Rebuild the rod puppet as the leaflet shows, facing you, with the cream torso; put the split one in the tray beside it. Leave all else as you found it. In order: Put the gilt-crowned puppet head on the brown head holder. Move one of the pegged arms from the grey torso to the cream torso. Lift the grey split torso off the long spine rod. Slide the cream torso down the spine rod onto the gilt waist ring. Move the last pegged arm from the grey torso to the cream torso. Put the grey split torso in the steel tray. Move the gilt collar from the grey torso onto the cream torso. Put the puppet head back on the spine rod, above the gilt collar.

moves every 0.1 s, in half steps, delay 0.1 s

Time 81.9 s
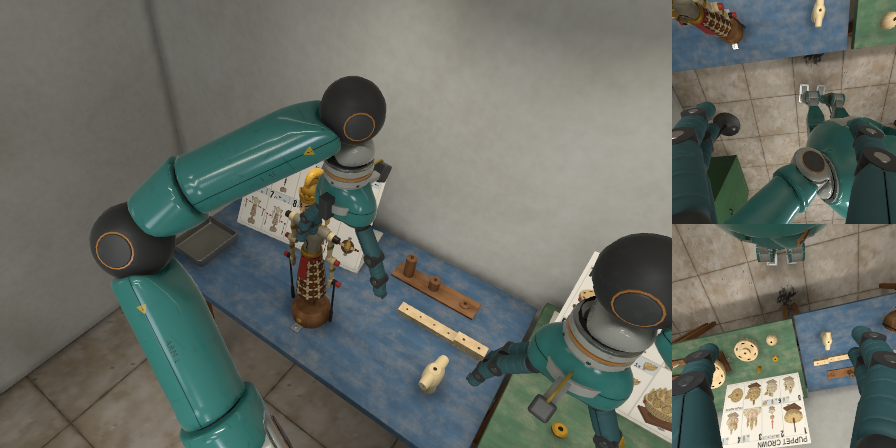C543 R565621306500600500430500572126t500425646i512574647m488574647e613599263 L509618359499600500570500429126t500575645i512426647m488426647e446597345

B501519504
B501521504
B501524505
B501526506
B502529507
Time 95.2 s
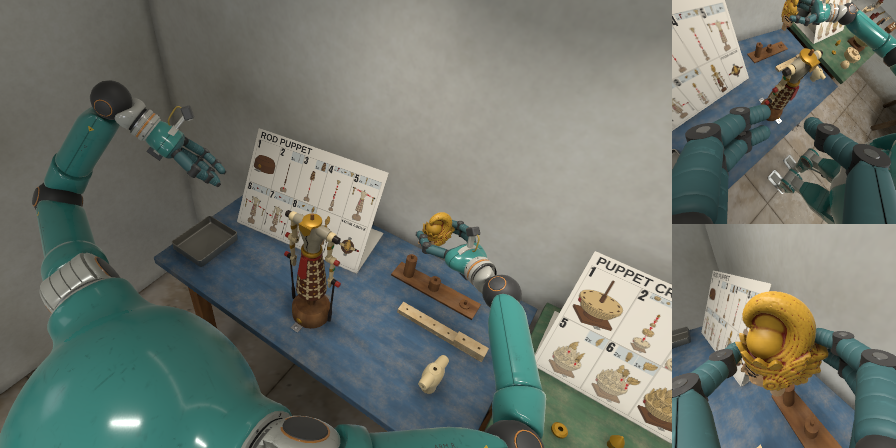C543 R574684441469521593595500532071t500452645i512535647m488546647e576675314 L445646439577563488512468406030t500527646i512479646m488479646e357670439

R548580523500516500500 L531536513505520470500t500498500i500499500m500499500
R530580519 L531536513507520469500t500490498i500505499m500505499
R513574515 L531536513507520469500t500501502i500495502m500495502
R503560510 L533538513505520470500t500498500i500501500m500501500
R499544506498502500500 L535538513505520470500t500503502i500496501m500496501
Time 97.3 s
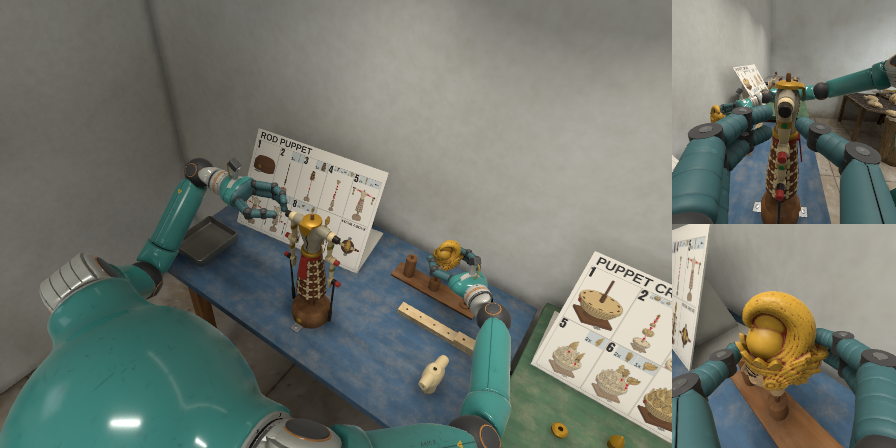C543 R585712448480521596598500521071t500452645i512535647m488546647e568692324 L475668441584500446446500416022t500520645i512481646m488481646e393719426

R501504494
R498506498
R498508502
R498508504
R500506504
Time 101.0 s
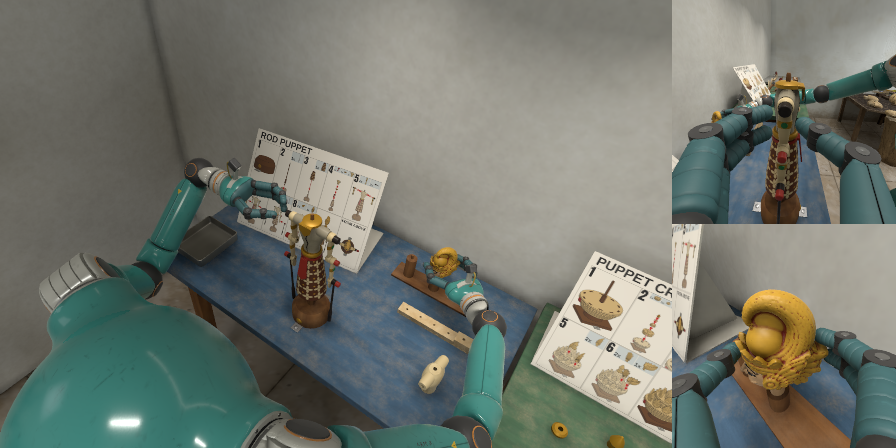C543 R585719448480521596598500521077t500449645i512537647m488548647e565696325 L475669441584500446446500416022t500520645i512481646m488481646e393718426

Rt500493500m500508500
Rt500497500
hold
R500500500
hold
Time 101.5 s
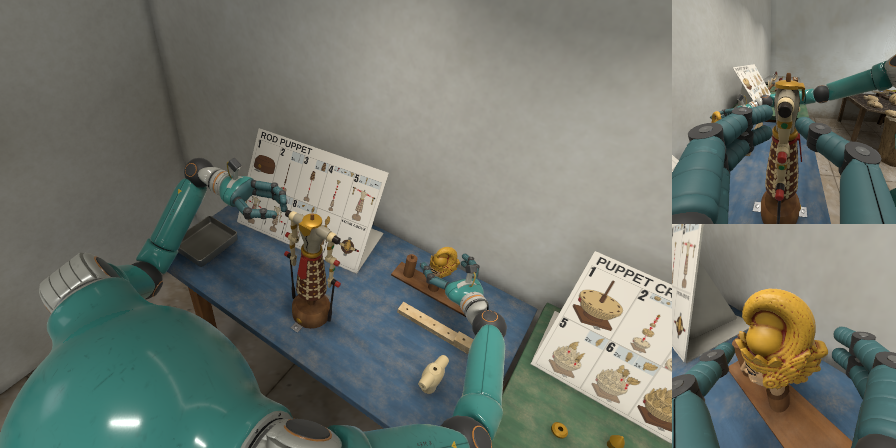C543 R585719448480521596598500521098t500442645i512557647m488557647e565696325 L475668441584500446446500416022t500520645i512481646m488481646e393718426

R500500496
R504496480
R508492463
R511490451
R511488449500498498500t500506500i500496500m500495500
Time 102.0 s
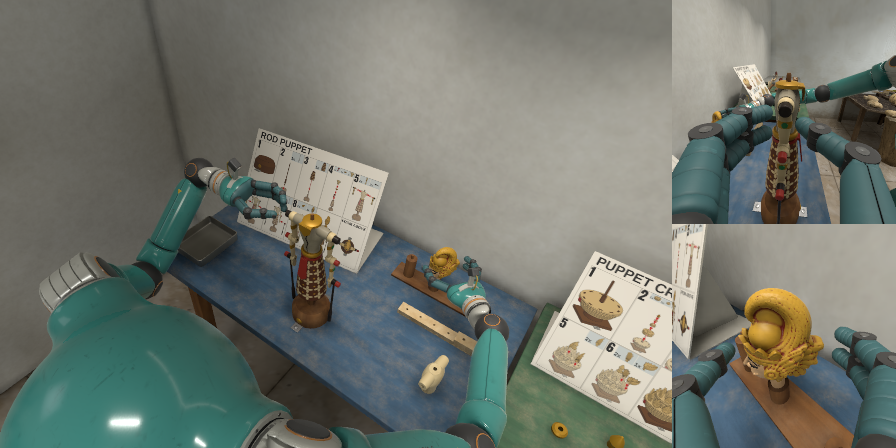C543 R585718444480521596598500521098t500442646i512557647m488557647e567695320 L475668441584500446446500416022t500520645i512481646m488481646e393718426

R508490455499488494500t500513500i500489500m500488500
R504492462497476488500i500489500m500488500
R503494466496470483500i500489500m500488500
R499496466496468482500t500504500i500489500m500490500
R497496466496468482500t500503500i500495500m500495500
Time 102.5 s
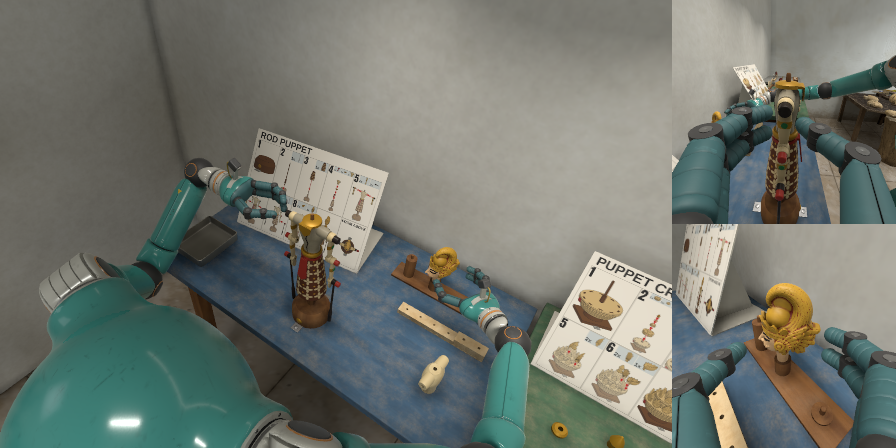C543 R587716432468525591593493535074t500454646i512546647m488544647e570692313 L475668441584500446446500416022t500520645i512481646m488481646e393718426

R495496467496468482500t500505500i500495500m500496500
R493496473494466481500t500497500i500498500m500498500
R492500477494466481500t500503499i500493499m500494499
R492498481494468481500t500504500i500498500m500499500
R494498481494468481500
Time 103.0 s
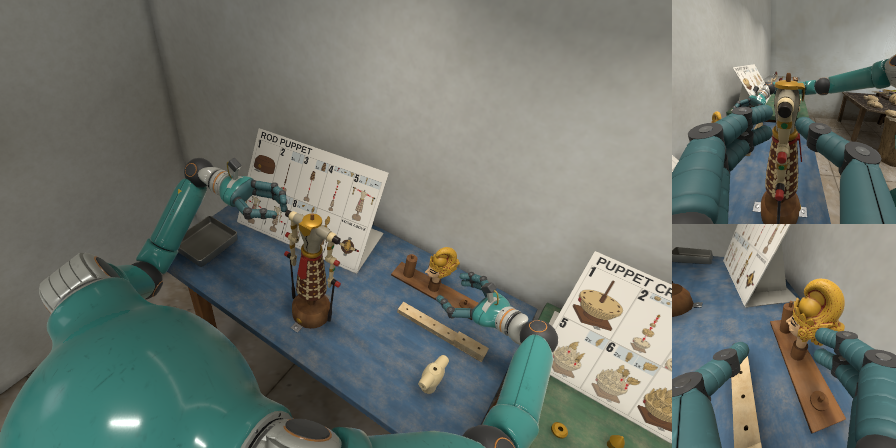C543 R585715423447536577576479562064t500456645i512537647m488537647e571686319 L475668441584500446446500416022t500520645i512481646m488481646e393718426

R494498479494468481500t500504500i500498500m500498500
R492498479496468482500t500502500i500501500m500501500
R492498481496468482500t500501500i500501500
R492498481494466481500
R492498479494466481500
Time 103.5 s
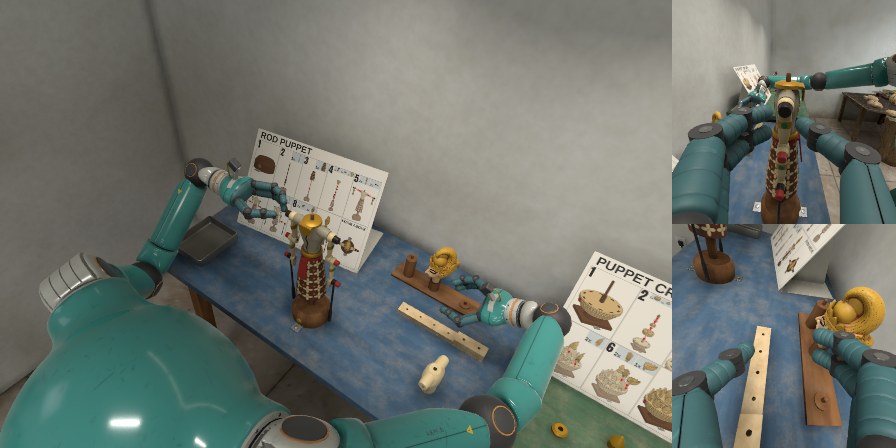C543 R583715417435550557550471582057t500462645i512536647m488536647e571679328 L475668441584500446446500416022t500520645i512481646m488481646e393718426

R492498479494468481500
R492498475494468481500
R491498473494468481500
R489498473494468481500
R491500473496468482500
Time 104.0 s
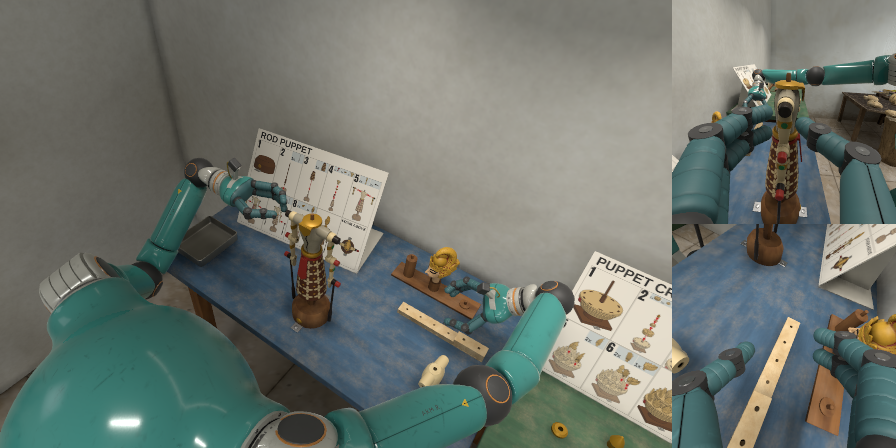C543 R581714410431564533517470594058t500462645i512537647m488537647e570672337 L475668441584500446446500416022t500520645i512481646m488481646e393718426

R491500473496468482500
R491502473494468481500
R491500473494468481500e506482497
R493500473496468482500
R493502473496468482500
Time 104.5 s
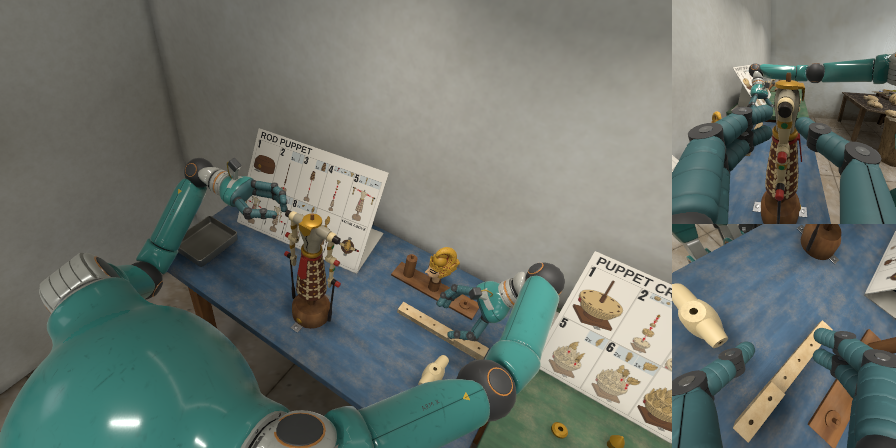C543 R578715402437577510483475595058t500462645i512537647m488537647e571669337 L475669441584500446446500416022t500520645i512481646m488481646e393719426

R492504475496468482500
R492504477494466481500
R492504475494466481500
R493506471496468482500
R491510465496470482500
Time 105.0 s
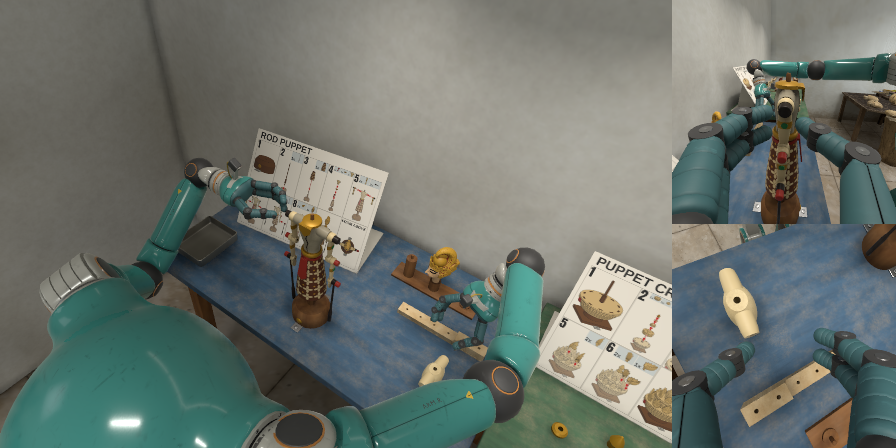C543 R576716395452587488451485586058t500462645i512537647m488537647e572666334 L475668441584500446446500416022t500520645i512481646m488481646e393719426

R492510461494468481500
R492510461494470483500e511480473
R493508469497476488500e510474477
R494506477499482490500e508482485
hold
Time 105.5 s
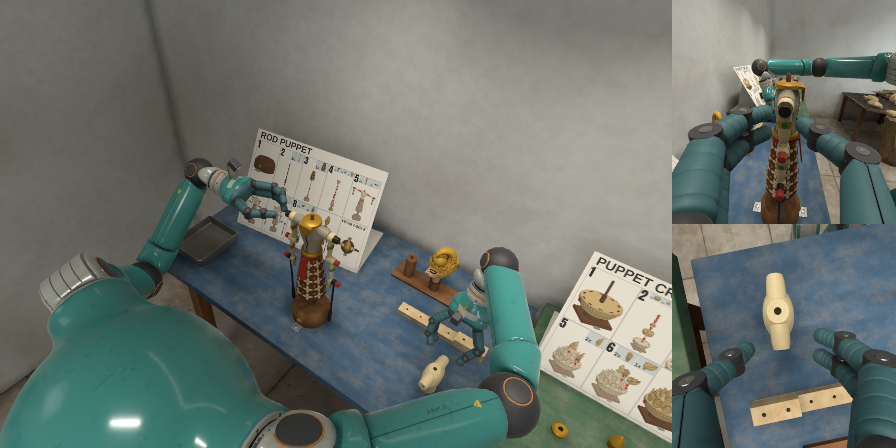C543 R575719384472592474428498569058t500462645i512537647m488537647e575662327 L475668441584500446446500416022t500520645i512481646m488481646e393718426

hold
hold
hold
R491514491 L504498496
R482530482 L509496493
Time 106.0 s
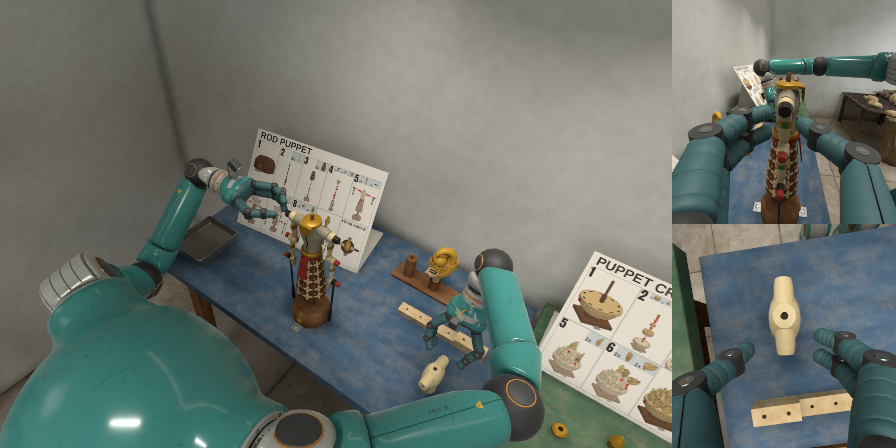C543 R574719383475593472425500567058t500462645i512537647m488537647e575662326 L475669441584500446446500416022t500520645i512481646m488481646e393719426

R476544476 L513496487500502500500
R476548478 L515496485
R482542482 L517498486
R489528489 L517498486
R495514493 L515500489
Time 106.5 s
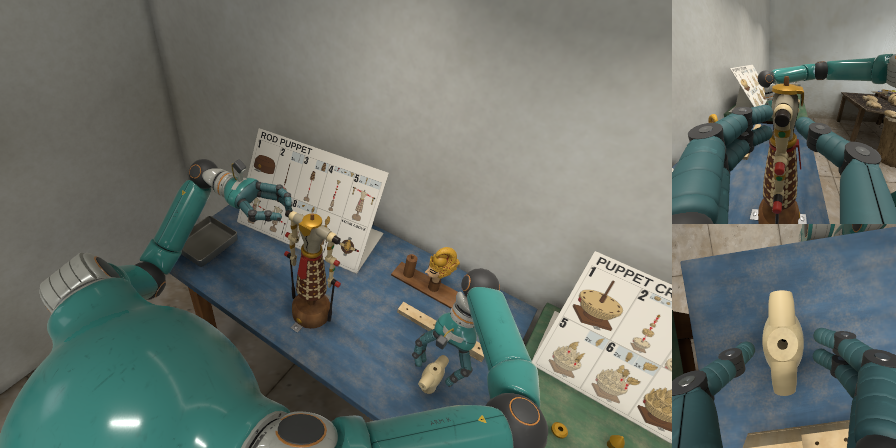C543 R569730378475593472425500567058t500462645i512537647m488537647e576666321 L479668438584500446446500416022t500520645i512481646m488481646e395719426

L511500493
L506500497
hold
hold
Rt500504500i500496500m500496500 Lt500496500i500504500m500504500
Rt500505500i500495500m500495500 Lt500495500
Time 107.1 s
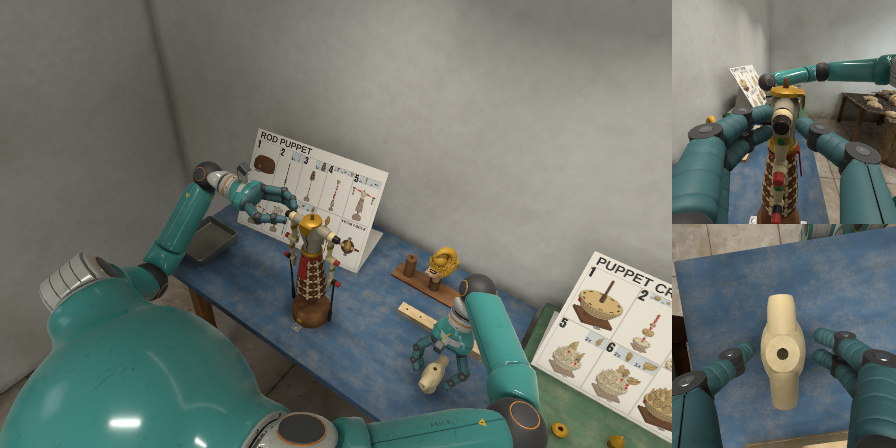C543 R568732377475593472425500567058t500462645i512537647m488537647e576667320 L481668436584500446446500416022t500520645i512481646m488481646e397719426

Rt500505500i500495500m500495500 Lt500495500i500505500m500505500
Rt500505500i500495500m500495500 Lt500495500i500505500m500505500
Rt500505500i500495500m500495500 Lt500495500i500505500m500505500
Rt500505500i500495500m500495500 Lt500495500i500505500m500505500
Rt500505500i500495500m500495500 Lt500500499i500505500m500501500
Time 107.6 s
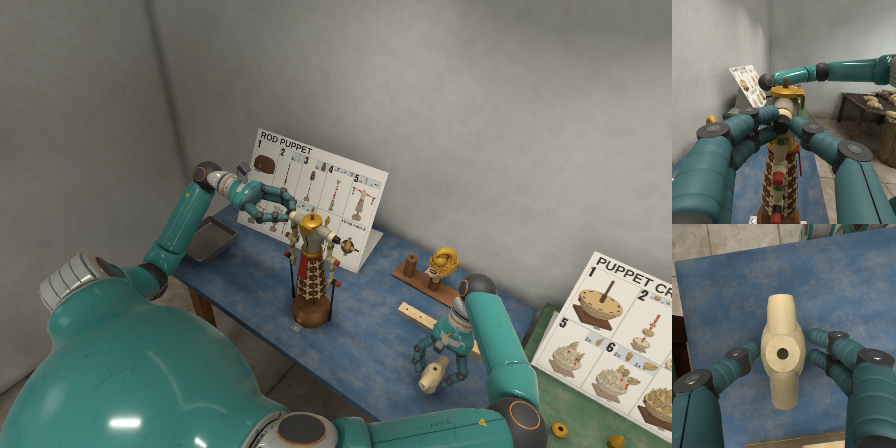C543 R568732377475593472425500567044t500469645i512530647m488530647e576667320 L481668436584500446446500416009t500513646i512487647m488487647e397719426

Rt500505500i500495500m500495500 Lt500497498i500502499m500503499
Rt500501500i500495500m500495500 Lt500490496i500506497m500507497
Rt500501500i500499500m500499500 Lt500485494i500508496m500510496
Rt500507498i500496499m500496499 Lt500489496i500507497m500508497
Rt500514496i500492498m500492498
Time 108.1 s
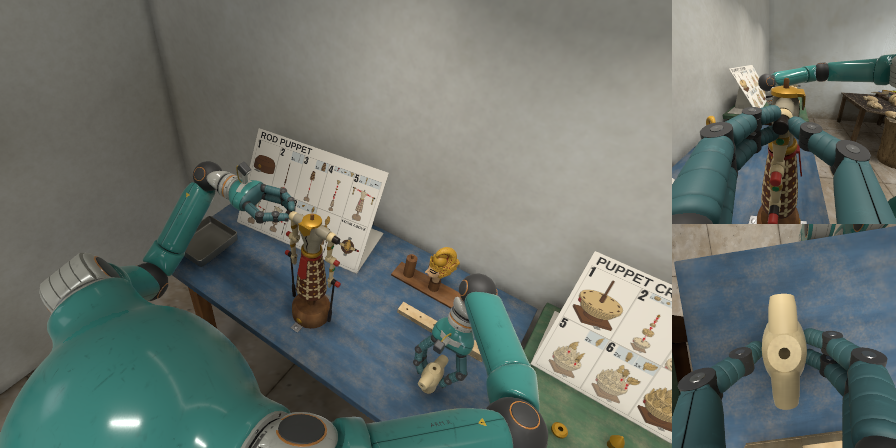C543 R568732377475593473425500567037t500472646i512526647m488525647e576667320 L481668436584500446446500416006t500511645i512489647m488488647e397719426

R500496500t500517494i500488496m500489496 Li500508496m500509496
R500472500t500516495 Li500509496m500510496
R500448500i500487496m500488496
R500460500m500488497 Lt500489495
hold
